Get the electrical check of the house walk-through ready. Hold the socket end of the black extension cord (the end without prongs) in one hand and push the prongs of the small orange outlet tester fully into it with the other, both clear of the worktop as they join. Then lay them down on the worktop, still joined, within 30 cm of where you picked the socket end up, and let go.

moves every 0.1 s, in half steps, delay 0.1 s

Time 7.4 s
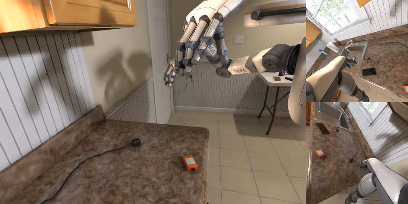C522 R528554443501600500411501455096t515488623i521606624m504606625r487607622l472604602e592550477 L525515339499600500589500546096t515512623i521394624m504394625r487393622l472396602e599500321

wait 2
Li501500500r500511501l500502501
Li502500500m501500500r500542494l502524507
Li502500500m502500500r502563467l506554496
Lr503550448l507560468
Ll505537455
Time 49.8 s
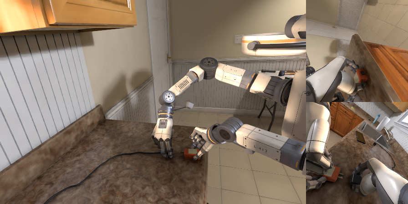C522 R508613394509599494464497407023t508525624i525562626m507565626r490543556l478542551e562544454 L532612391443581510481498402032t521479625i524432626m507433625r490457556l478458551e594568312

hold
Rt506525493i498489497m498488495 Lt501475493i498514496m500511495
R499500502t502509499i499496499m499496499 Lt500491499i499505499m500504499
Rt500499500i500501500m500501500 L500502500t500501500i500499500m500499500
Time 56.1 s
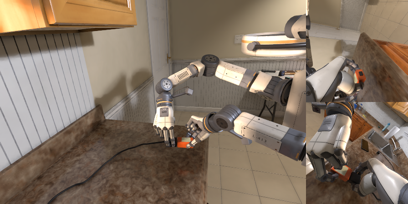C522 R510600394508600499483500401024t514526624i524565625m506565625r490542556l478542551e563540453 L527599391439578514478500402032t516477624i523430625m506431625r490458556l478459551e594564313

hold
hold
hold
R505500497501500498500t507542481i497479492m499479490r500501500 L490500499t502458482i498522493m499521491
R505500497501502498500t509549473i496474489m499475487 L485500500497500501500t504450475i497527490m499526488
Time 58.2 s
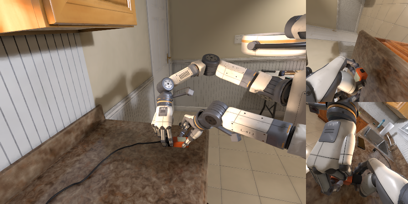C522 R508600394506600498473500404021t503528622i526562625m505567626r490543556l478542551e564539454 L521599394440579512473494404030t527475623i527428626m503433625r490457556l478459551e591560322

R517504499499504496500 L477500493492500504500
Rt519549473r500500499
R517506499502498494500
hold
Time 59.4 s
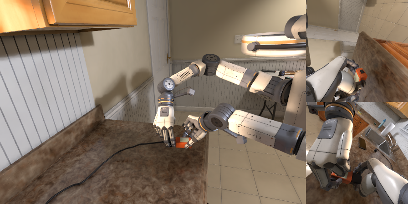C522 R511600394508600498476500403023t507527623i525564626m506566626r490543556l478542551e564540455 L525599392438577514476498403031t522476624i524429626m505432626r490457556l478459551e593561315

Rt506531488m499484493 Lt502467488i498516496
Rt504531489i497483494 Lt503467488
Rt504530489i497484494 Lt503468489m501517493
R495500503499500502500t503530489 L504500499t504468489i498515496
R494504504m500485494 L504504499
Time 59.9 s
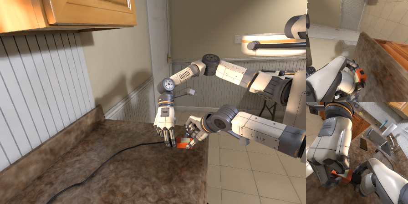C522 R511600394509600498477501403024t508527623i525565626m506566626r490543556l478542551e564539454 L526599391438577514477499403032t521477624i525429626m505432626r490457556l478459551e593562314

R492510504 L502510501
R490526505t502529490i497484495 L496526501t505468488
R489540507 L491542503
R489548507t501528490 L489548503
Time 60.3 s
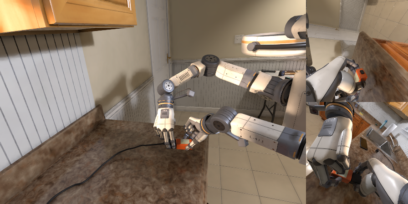C522 R510604394509600498477500403023t507528623i525565626m507567626r490543556l478542551e563542454 L525602392438577514476499403031t524477624i525429626m505432626r490457556l478459551e593565316

R490546505 L491546501
R494536504 L494536498t503469489
R496526505 L497528497
R497514503t502526491i497485495m498483493 L499518496
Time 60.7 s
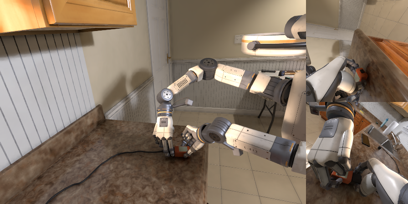C522 R509612395508600498477500403023t505529623i525565626m507568627r490543556l478542551e561544453 L523610393438578514476499403031t526476624i525428626m505432626r490457556l478459551e593569318

R497506503 Lt503470489i497517496
hold
hold
Rt500514496i499492498m500491497 Lt502484496i499509499m500509497
Rt501500500i501500500m500499500 Lt500501500i501500500m500501500
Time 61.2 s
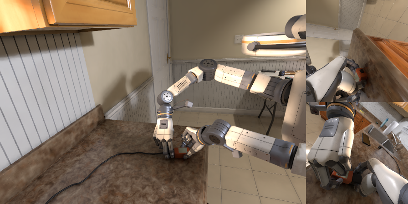C522 R509613395508600498477500403023t504529623i525565626m506568627r490543556l478542551e561545453 L523611393438577514476499403031t526476624i525428626m505432626r490457556l478459551e593570318

Rt500498500i500502500m500502500 Lt500502500i500498500m500498500
R499502504t500496500i499504500m500504500 Lt501504500i500496500m500497500
Rt502491500i500510500m500510499r500499502l500499501 Lt498510500i499490499m500490499r500501502l500501501
Rt506479501i500523499m500520499r500497503l501497503 L501498498t494521500i500478499m501476498r500503503l501503503
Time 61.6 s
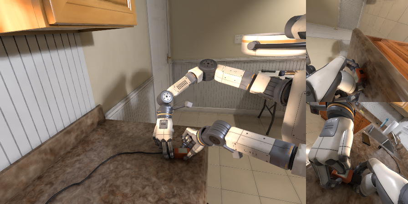C522 R509614395508600498477500403029t505525623i525568626m507570627r490543556l478542551e561545453 L523612392438578514477499403037t526478624i525425626m505428626r490457556l478459551e593570318

R500492500t507477501i499524499m500522499r500498506l500499504 L500490500t492522500i499472498m501476499r500502506l501502505e498486499
R500478500t506484500i499516499m500514499r500499504l500499503 L500478500t493515500i499486499m501485499r500501504
R496458499t504493500l501500505 L504458499i499499500m500496500
R489440501t503498500r500500502 L511440499t497502500r500500502l500500502
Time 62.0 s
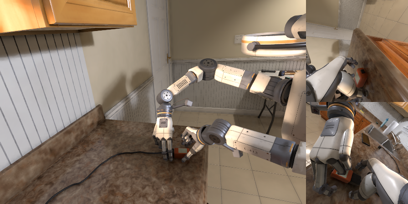C522 R509612395508600498477500403075t512502624i524593625m507593626r490540561l478540555e561544454 L523610392438578514477499403085t518501624i524399625m506404625r490460561l479461555e593568318

R479424501r500500502l501500504 L522426497r500500502
R470418503i499500500r500500502l500500502 L533418496i500501500r500500502l500500502
R468428502r500500502 L533426496i500501500r500500502l501500502e510448476
R472442503r500500502 L528442497r500500502e511454480
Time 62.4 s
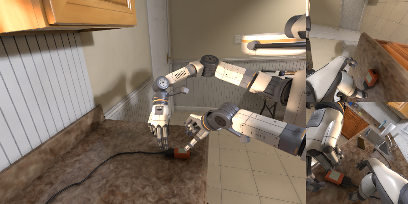C522 R503594396508600498477500403079t515500624i524594625m507594625r490540564l479539559e561538449 L528593392438577514477499403085t515503624i524403625m506404625r490460564l478461558e594556312

R482468503r500500502 L515468499r500500502
R493486502 L506486500l500500501
L502496501
R500500500
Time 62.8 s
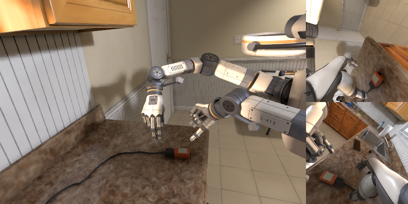C522 R500588396508600498477500403079t515500624i523594625m507594625r490540566l479539559e560537447 L532586391438578514477499403085t515503624i524404625m506404625r490460566l479461559e595553311

hold
hold
hold
hold
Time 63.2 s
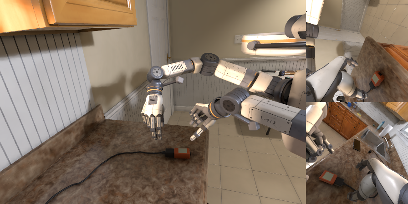C522 R500588396508600498477500403079t515500624i523594625m507594625r490540566l479539559e560537447 L531586391438578514477499403085t515503624i524404625m506404625r490460566l479461560e595553311

hold
hold
hold
hold
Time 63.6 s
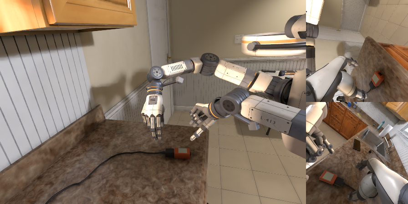C522 R500588396508600498477500403079t515500624i523594625m507594625r490540566l479539559e560537447 L531586391438578514477499403085t515503624i524404625m506404625r490460566l479461560e595553311

done
